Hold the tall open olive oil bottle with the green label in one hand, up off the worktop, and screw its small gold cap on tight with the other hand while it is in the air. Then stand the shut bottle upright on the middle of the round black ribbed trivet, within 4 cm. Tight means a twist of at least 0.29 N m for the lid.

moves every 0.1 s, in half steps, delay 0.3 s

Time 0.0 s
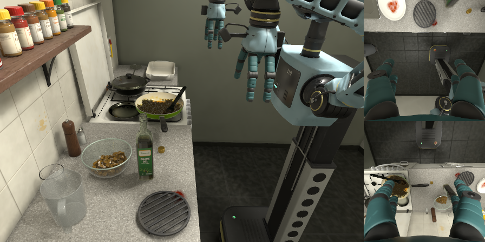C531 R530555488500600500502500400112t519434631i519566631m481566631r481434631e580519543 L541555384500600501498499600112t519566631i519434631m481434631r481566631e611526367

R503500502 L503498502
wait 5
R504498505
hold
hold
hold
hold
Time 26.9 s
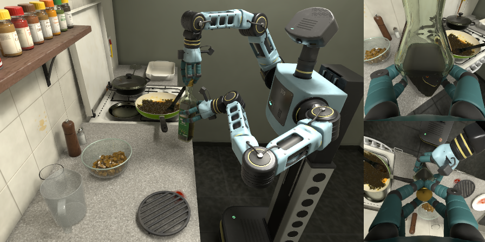C531 R509591476501600500534500406000t519492630i519507629m481512631r481490629e574543516 L509629476425549544550499587054t518535631i519465631m481465631r481536631e558614377

hold
Rt499505498i500493497m500488495r500509497
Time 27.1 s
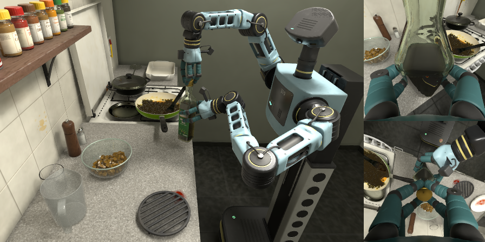C531 R509591475501600500535500406000t519492630i519507629m481512631r481490629e574543516 L509629476425549544550499587054t518535631i519465631m481465631r481536631e558614377

Rt499498500i500501499m500497498r500501499 L504496501499496502500
Rt499491501i500510501m500505500r500493501
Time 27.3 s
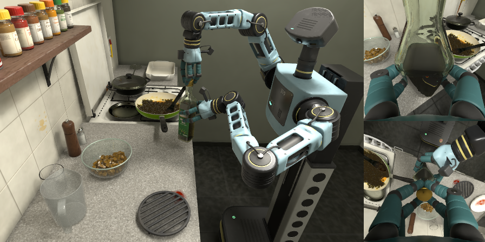C531 R509591476501600500535500406000t519492630i519507629m481512631r481490629e574543516 L509629476425550544550499587054t518535631i519465631m481465631r481536631e558614377

Rt499490501i500512501m500507500r500491501
Rt500490501i500514502m500508500r500490501
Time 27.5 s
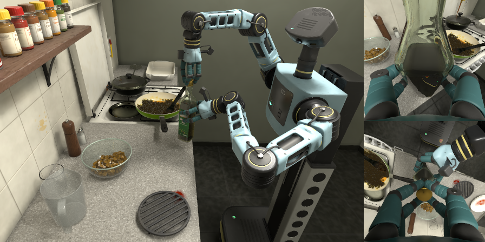C531 R509591476501600500535500406000t519491630i519507630m481512631r481489630e574543516 L509629476425549544550499587054t518535631i519465631m481465631r481536631e558614377

Rt500492500m500505500r500492501
Rt499494500i500503500m500502500r500494501
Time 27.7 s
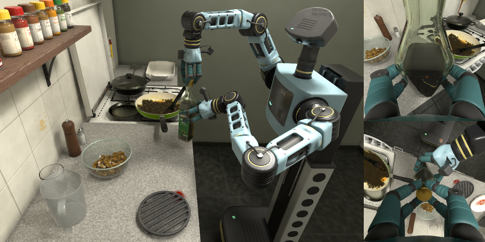C531 R509591475501600500535500406012t519485630i519513630m481515631r481486630e574543516 L509630476424549543549500587054t518535631i519465631m481465631r481536631e557614377

Rt500499500r500499500
Rt500502500i500499500r500501500
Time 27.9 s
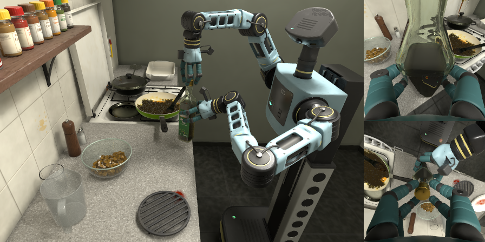C531 R509591476501600500535500406024t519480631i519520631m481520631r481480631e574543516 L509630476424550542549500587054t518535631i519466631m481466631r481536631e557614378

Rt500503500r500502500 L504494501500502500500
hold
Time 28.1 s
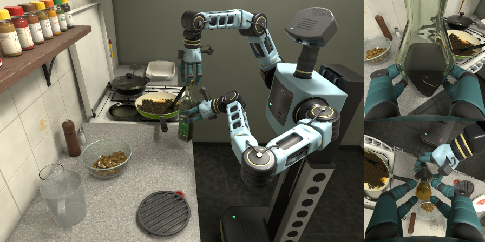C531 R509591476501600500535500406027t518477631i519521631m481520631r481478631e574543516 L509630476424549542549500587054t518535631i519466631m481466631r481536631e557614378

hold
hold
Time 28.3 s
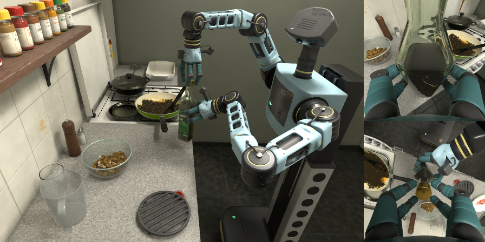C531 R509591476501600500534500406025t519479631i519520631m481520631r481479631e574543516 L509630476424549542549500587054t518535631i519466631m481466631r481536631e557614378

R503492502t500492500i500508500m500508500r500492500
R505482503t500489500i500511500m500511500r500489500 L503496499
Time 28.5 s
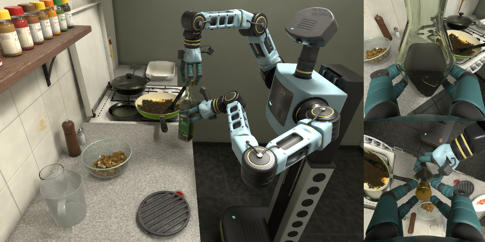C531 R509591476501600500534500406024t518480631i519520631m481520631r481480631e574543516 L509629476424550543549500587054t518535631i519466631m481466631r481536631e557614377

R509470508i500509500e492504512 L502496494
R514462515m500505500e493500522 L501496484
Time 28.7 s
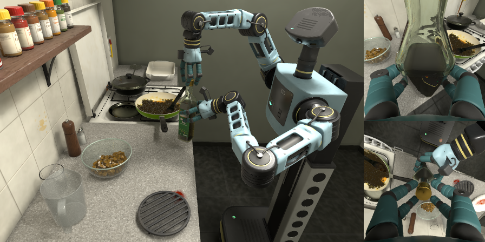C531 R509591476501600500534500406027t518479631i519521631m481521631r481479631e574543516 L509629476424550543549500587054t518535631i519466631m481466631r481536631e557614377

R525458527e498492542 L497496462
R535460541e506486559 L491498438500498500500
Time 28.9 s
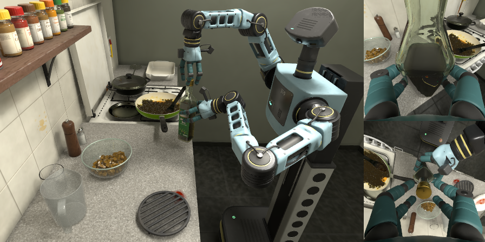C531 R509589476501600500535500406042t518471631i519529631m481529631r481471631e574543517 L509629476424550543549500587054t518535631i519466631m481466631r481536631e557614377

R549470555e517482582 L485500408500496500500
R560478568e523484598 L481500386
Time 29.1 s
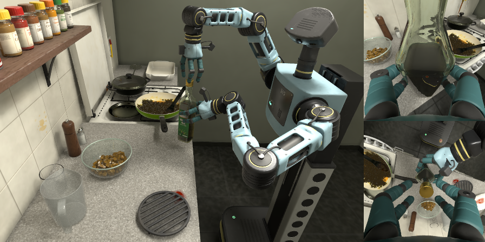C531 R511586477501600500534500406044t518469631i519530631m481530631r481470631e574542520 L509629474425549543549500587054t518535631i519466631m481466631r481536631e559614375

R566486577e526490607 L477500371500496500500
R567490579e525500609 L476498365500496500500
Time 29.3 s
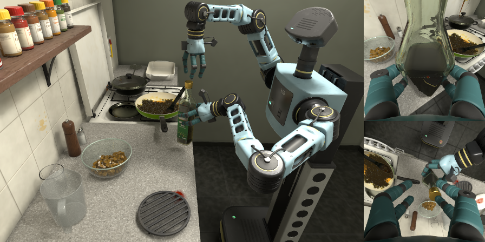C531 R514583482500600500534500406045t518469631i519530631m481530631r481469631e576541526 L507630467424550542549500587054t518535631i519466631m481466631r481536631e563613369

R562492573e520508598 L475498362500494500500
R554494563e515514585 L475498362
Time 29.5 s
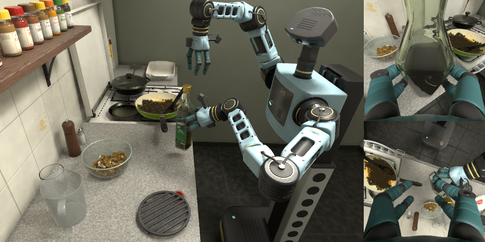C531 R519581488500600500534500406045t518469631i519530631m481530631r481469631e578539536 L505630456424549542548499588054t518535631i519466631m481466631r481536631e571611360

R541494550e509514562 L475500362497494501500
R530496535e504512541 L473500361
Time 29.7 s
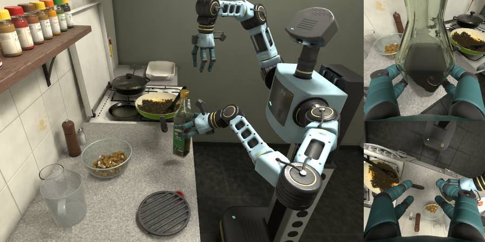C531 R524581494500600500535500406045t518469631i519530631m481530631r481469631e581539545 L503630444424549541547499588054t518535631i519466631m481466631r481536631e580609353

R518498520e498510521 L475500362499494502500
L473500361500494500500
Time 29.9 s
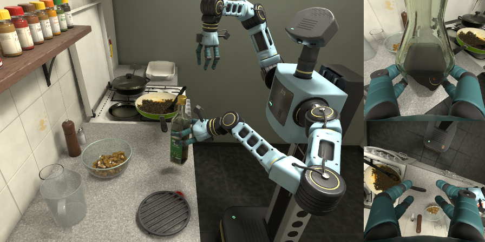C531 R528580498500600500534500406045t518469631i519530631m481530631r481469631e582540551 L500631432423550540546499589054t518535631i519466631m481466631r481536631e589605349

L475498362500494500500
L475498362498494499500
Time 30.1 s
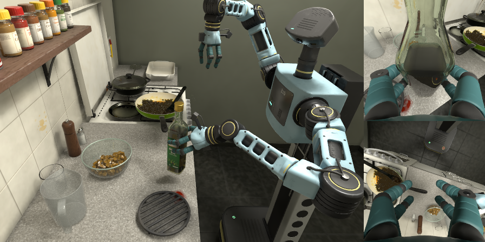C531 R530580501500600500535500406045t518469631i519530631m481530631r481469631e583541554 L498631421423550539545500589054t518535631i519466631m481466631r481536631e596603346

L477500371
L479504382499494502500
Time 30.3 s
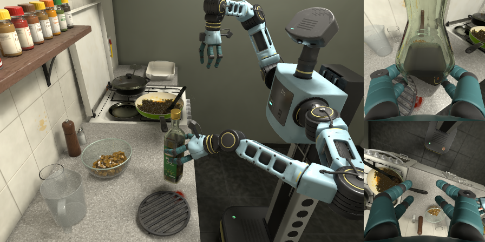C531 R530580501500600500534500406045t518469631i519530631m481530631r481469631e583542554 L495632409422550538544499590054t518535631i519466631m481466631r481536631e602601345

L484510407
L491518431
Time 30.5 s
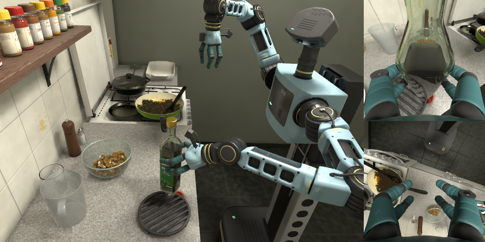C531 R530580500501600500535500406045t518469631i519530631m481530631r481469631e582542554 L493632397422550537543499590054t518535631i519466631m481466631r481536631e606600344

L495522461
L501526481
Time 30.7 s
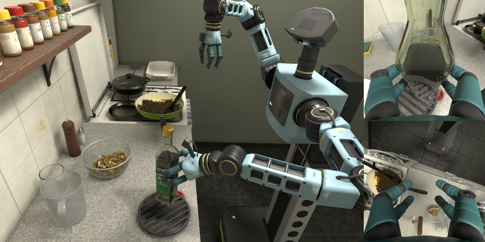C531 R530580500501600500535500406045t518469631i519530631m481530631r481469631e582542554 L491633388421550536541499591054t518535631i519466631m481466631r481536631e608600344

L502520497
L504514501
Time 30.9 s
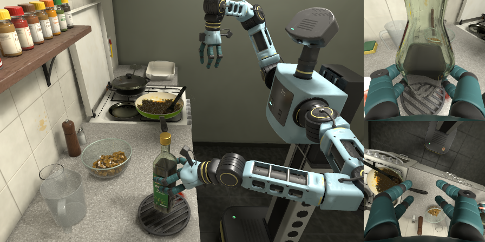C531 R530580500501600500534500406045t518469631i519530631m481530631r481469631e582542554 L490636383421550536541499591054t518535631i519466631m481466631r481536631e608600344

hold
hold
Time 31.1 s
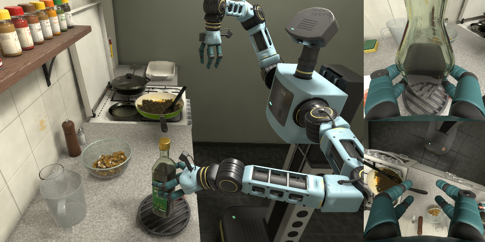C531 R530580501501600500534500406045t518469631i519530631m481530631r481469631e582542554 L490638382421550536541499591054t518535631i519466631m481466631r481536631e608600344

L505496503
hold
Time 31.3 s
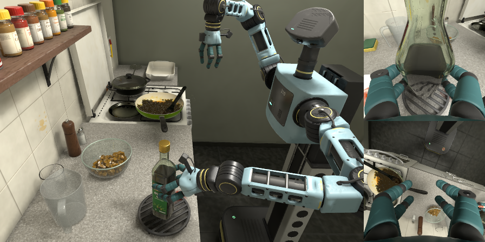C531 R530580501501600500534500406045t518469631i519530631m481530631r481469631e582542554 L490639382421550536541500591054t518535631i519466631m481466631r481536631e608600344

hold
hold
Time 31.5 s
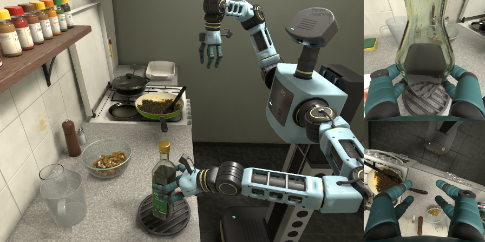C531 R530580501501600500534500406045t518469631i519530631m481530631r481469631e582542554 L490639382421550536541500591054t518535631i519466631m481466631r481536631e608600344

hold
hold
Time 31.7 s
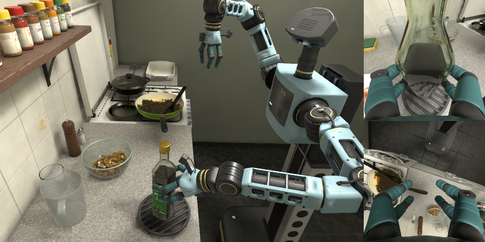C531 R530580501501600500534500406045t518469631i519530631m481530631r481469631e582542554 L490640382421550536541500591054t518535631i519466631m481466631r481536631e608600344

R504498505 L504492505
R503498507 L504492508
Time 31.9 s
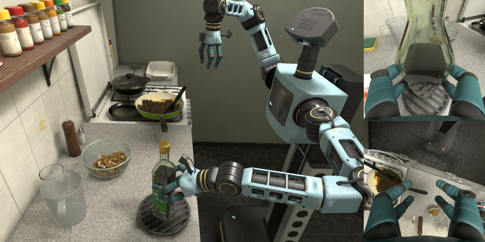C531 R530580501501600500534500406045t518469631i519530631m481530631r481469631e582542554 L490640382421550536541500591054t518535631i519466631m481466631r481536631e608600344

hold
R504500505
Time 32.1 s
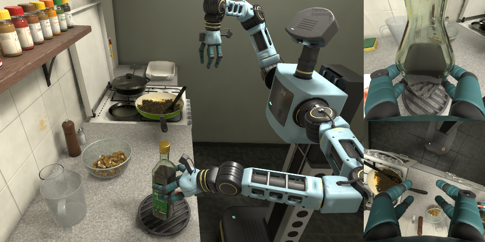C531 R530580501501600500535500406045t518469631i519530631m481530631r481469631e582542554 L490640382421550536541500591054t518535631i519466631m481466631r481536631e608600344

hold
hold
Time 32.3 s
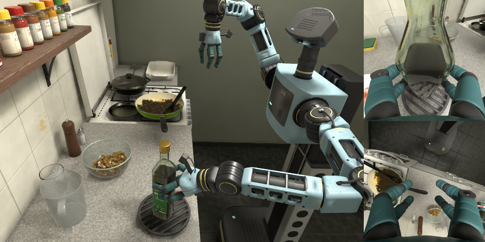C531 R530580501501600500535500406045t518469631i519530631m481530631r481469631e582542554 L490639383421550536541500591054t518535631i519466631m481466631r481536631e608600344

hold
L503496502
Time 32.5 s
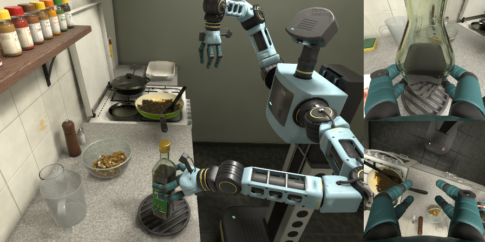C531 R530580501501600500534500406045t518469631i519530631m481530631r481469631e582542554 L490639383421550536541500591054t518535631i519466631m481466631r481536631e608600344

L503498502
L503502502
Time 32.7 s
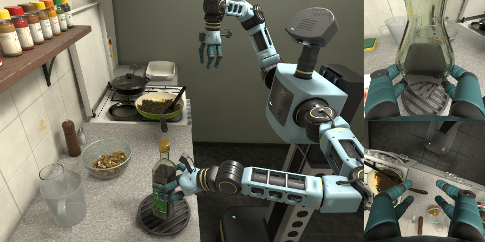C531 R530580501501600500534500406045t518469631i519530631m481530631r481469631e582542554 L490639383421550536541500591054t518535631i519466631m481466631r481536631e608600344

L505504503
L505508503
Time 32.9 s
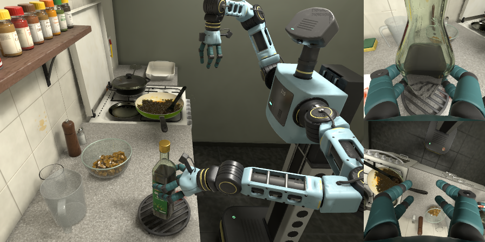C531 R530580501501600500534500406045t518469631i519530631m481530631r481469631e583542554 L490640383421550536541500591054t518535631i519466631m481466631r481536631e607600344

L505512503
L503494502
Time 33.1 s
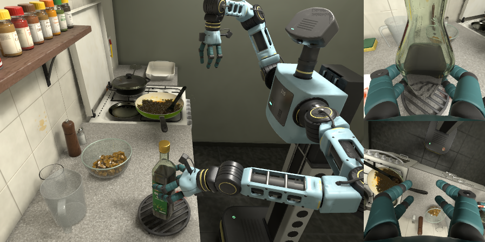C531 R530580501501600500534500406045t518469631i519530631m481530631r481469631e583542554 L490640383421549536541500591054t518536631i519466631m481466631r481536631e607600344

hold
hold
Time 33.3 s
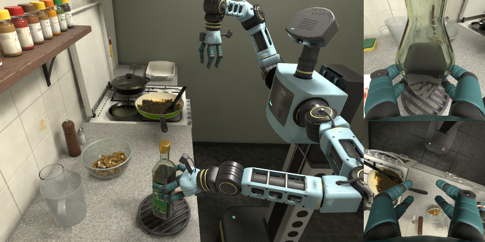C531 R530580501501600500534500406045t518469631i519530631m481530631r481469631e582542554 L490640383420549535541500591054t519535631i519466631m481466631r481536631e607600344

hold
hold
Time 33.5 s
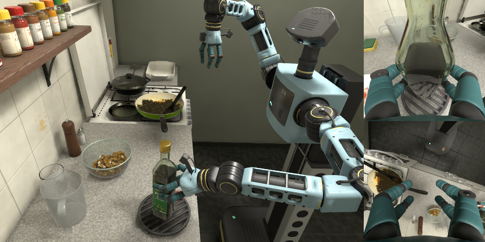C531 R530580501501600500534500406045t518469631i519530631m481530631r481469631e582542554 L490640383421550535541500591054t518535631i519466631m481466631r481536631e607600344

hold
L503498502t500483497i500528492m500528492r500472493
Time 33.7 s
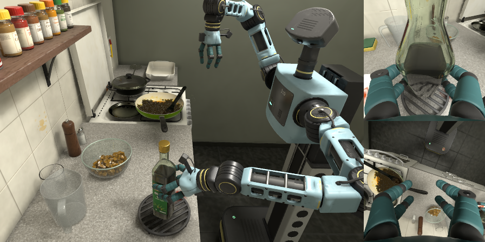C531 R530580501501600500535500406045t518469631i519530631m481530631r481469631e582542554 L490640383421550536541500591054t518536631i519466631m481466631r481536631e607600344

Lt501500500i500500501m500501500r500501500
Lt500502500i500498500m500498500r500502500
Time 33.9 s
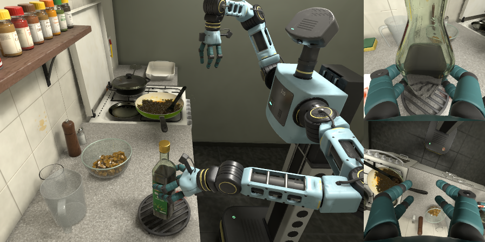C531 R530580501501600500534500406045t518469631i519530631m481530631r481469631e582542554 L490640383421550535541500591054t518536631i519466631m481466631r481536631e607600344

Lt500504500i500496500m500496500r500504500
Lt500509500i500490499m500489500r500509500
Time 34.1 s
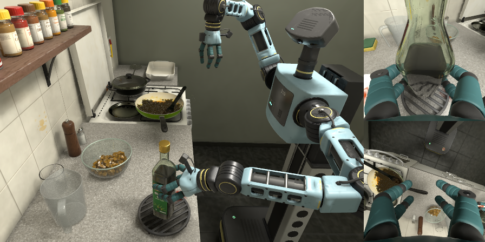C531 R530580501501600500534500406045t518469631i519530631m481530631r481469631e582542554 L490640383421550535541500591056t519537631i519465631m481465631r481537631e607600344

Lt500513500i500486500m500485500r500513500
Lt500509500i500490500m500490500r500508500
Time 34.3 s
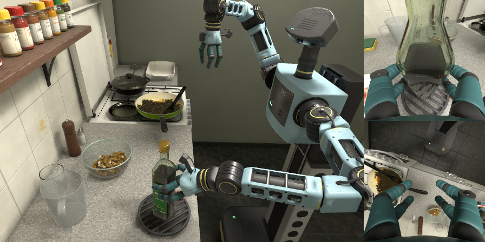C531 R530580501501600500534500406045t518469631i519530631m481530631r481469631e582542554 L490640383421550535541500591060t519539631i519462631m481463631r481539631e607600344

Lt500503500i500495500
hold
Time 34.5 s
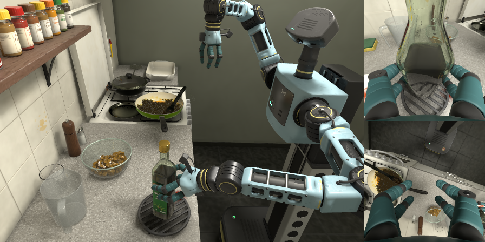C531 R530580501501600500534500406045t518469631i519530631m481530631r481469631e582542554 L490640383421550536541500591074t519546631i519456631m481455631r481545631e607600344

hold
L506496502
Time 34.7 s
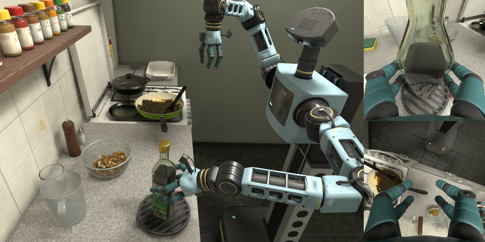C531 R530580501501600500534500406045t518469631i519530631m481530631r481469631e582542554 L490640383421550536541500591082t519549631i519451631m481451631r481549631e607600344

L514490497
L531480490
L552466480
L572454472
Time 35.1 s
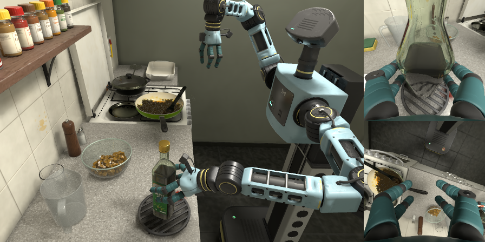C531 R530580501501600500534500406045t518469631i519530631m481530631r481469631e582542554 L490640383421550536541500591082t519549631i519451631m481451631r481549631e608600344

L584446465
L582448469
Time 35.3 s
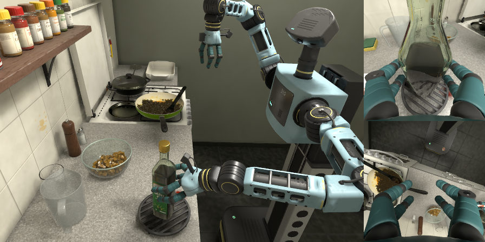C531 R530580501501600500534500406045t518469631i519530631m481530631r481469631e582542554 L493638382421550535541500591082t519549631i519451631m481451631r481549631e612598343

L566456474
L545472484
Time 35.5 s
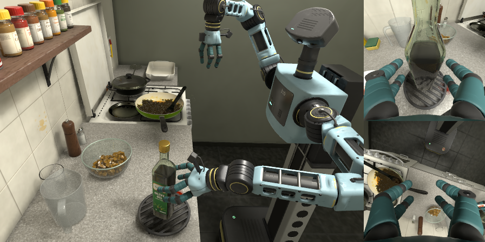C531 R530580501501600500535500406045t518469631i519530631m481530631r481469631e582542554 L499634379421550535540500592082t519549631i519451631m481451631r481549631e620595344

L522484493
hold
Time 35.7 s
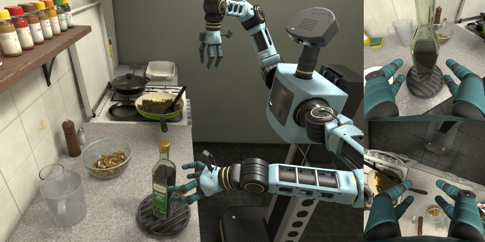C531 R530580501501600500534500406045t518469631i519530631m481530631r481469631e582542554 L506630376420549535540500592082t519549631i519451631m481451631r481549631e627592345

hold
hold
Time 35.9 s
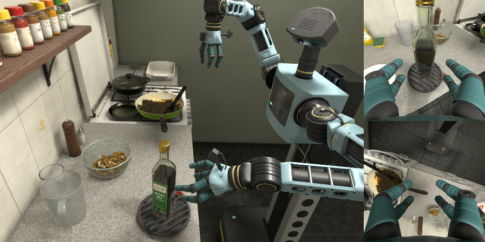C531 R530580501501600500534500406045t518469631i519530631m481530631r481469631e582542554 L510628374421549535540500591082t519549631i519451631m481451631r481549631e629592345

hold
hold
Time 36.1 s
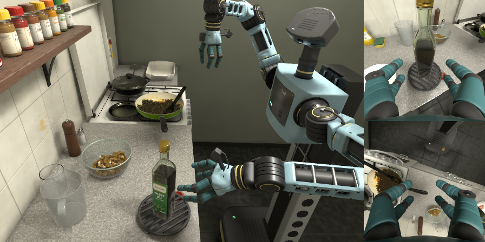C531 R530580501501600500534500406045t518469631i519530631m481530631r481469631e582542554 L510627374421550535541500591082t519549631i519451631m481451631r481549631e630592345

hold
L502500501
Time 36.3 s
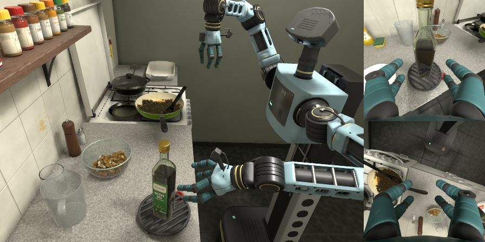C531 R530580501501600500535500406045t518469631i519530631m481530631r481469631e582542554 L510627374421550536541500591082t519549631i519451631m481451631r481549631e630592345

hold
hold
L502498501
